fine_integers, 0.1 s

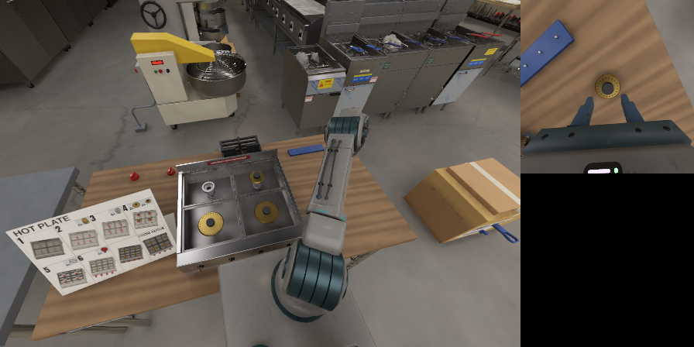R 585 -449 105, 1 1 -100, -52 -86 -1, 50. Base. Head -14 52. Camera -4 132 848, 60 -15 -78, -24 -97 0
58489,-44854,10508,-30190,8384,-108,4993,0,0,0,-2442,9016

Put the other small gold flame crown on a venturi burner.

58466,-44852,9872,-30210,8347,-124,4993,3,0,2,-2464,9023
